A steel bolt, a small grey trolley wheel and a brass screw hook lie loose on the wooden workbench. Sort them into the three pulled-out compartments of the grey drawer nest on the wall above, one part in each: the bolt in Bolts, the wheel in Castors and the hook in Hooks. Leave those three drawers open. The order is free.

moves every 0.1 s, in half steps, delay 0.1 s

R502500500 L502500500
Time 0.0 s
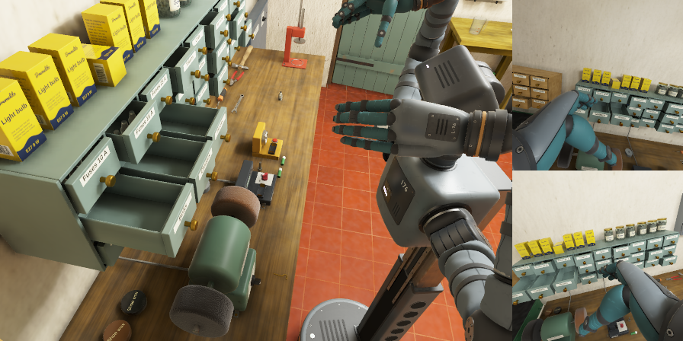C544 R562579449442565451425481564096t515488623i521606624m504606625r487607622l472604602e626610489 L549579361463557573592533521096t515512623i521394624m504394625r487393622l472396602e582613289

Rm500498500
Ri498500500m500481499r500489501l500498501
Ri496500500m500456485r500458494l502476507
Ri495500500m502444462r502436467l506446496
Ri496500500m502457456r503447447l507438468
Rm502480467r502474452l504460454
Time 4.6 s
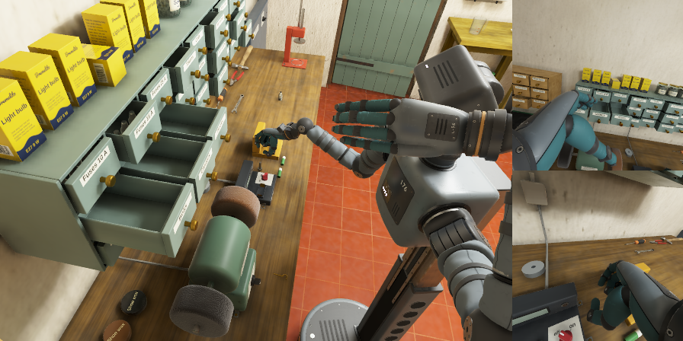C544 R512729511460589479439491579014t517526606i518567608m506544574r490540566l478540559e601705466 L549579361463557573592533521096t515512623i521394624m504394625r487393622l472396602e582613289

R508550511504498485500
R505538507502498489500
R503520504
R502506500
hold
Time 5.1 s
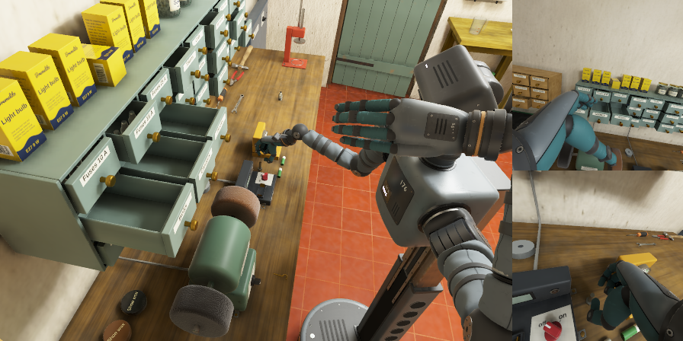C544 R513740513469593481438495578014t517526606i518567608m506544574r490540566l478540559e600704468 L549579361463557573592533521096t515512623i521394624m504394625r487393622l472396602e582613289

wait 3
R504498499
hold
hold
R502502498
R500516500500500498500
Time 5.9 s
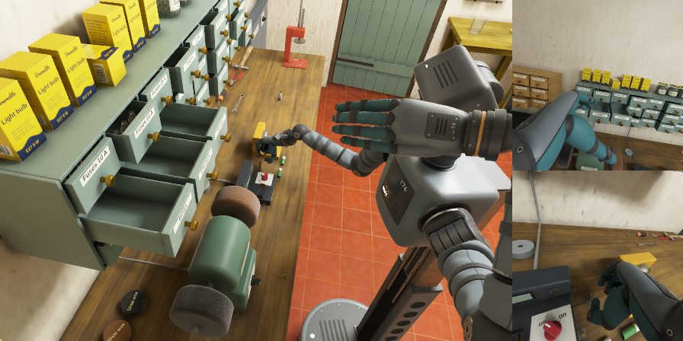C544 R513740513469593481438495578014t517526606i518567608m506544574r490540566l478540559e600704468 L549579361463557573592533521096t515512623i521394624m504394625r487393622l472396602e582613289

R498532500
R496536503502500498500
R496534501
R498526500
R500520500
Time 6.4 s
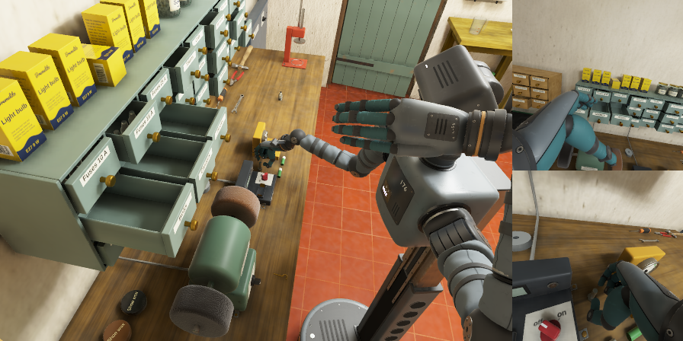C544 R512748514471594481437496578014t517526606i518567608m506544574r490540566l478540559e598704467 L549579361463557573592533521096t515512623i521394624m504394625r487393622l472396602e582613289

R500510500
R502502498500500498500
hold
hold
Rt500503500i500497500
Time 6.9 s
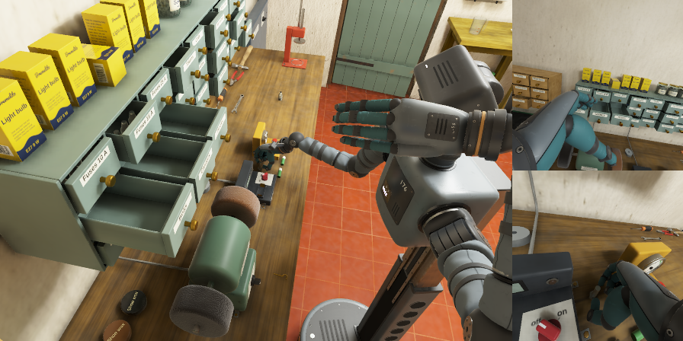C544 R512750514472594481437497578014t517526606i518567608m506544574r490540566l478540559e597704467 L549579361463557573592533521096t515512623i521394624m504394625r487393622l472396602e582613289

Rt500505500i500495500
hold
Ri500495500
Ri501495500
Rt500501500i501495500
Rt500502500i501495500
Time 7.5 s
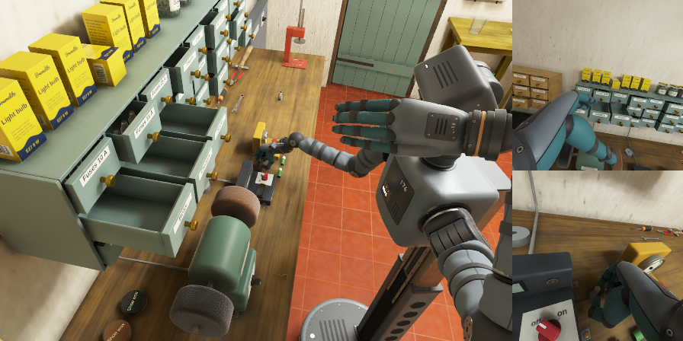C544 R512750514472594481437497578006t517532606i518561608m506543574r490540566l478540559e597704467 L549579361463557573592533521096t515512623i521394624m504394625r487393622l472396602e582613289

Rt500503500i500495500
Rt500504500i500495500
Ri500495500
Rt500499500i500499500
Rt501501499i501498498m500500499r500500499l501500499
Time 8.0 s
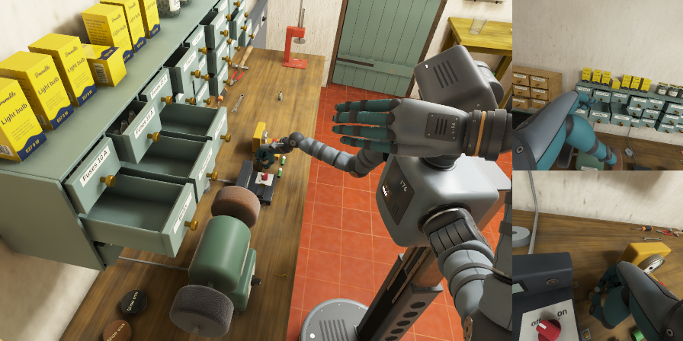C544 R512750514472594481437497578000t517535607i519555609m506543574r490540566l478540559e597704467 L549579361463557573592533521096t515512623i521394624m504394625r487393622l472396602e582613289

R502498500t501503498i501496497m500500497r500500497l501500497
R502490500501500504500
R500478498501500506500t500504498i500496498m500500497r500500497
R499466494499500508500m500500497r500500497l500500498
R497458492500498512500t500503499i501497499m500500497l500500498
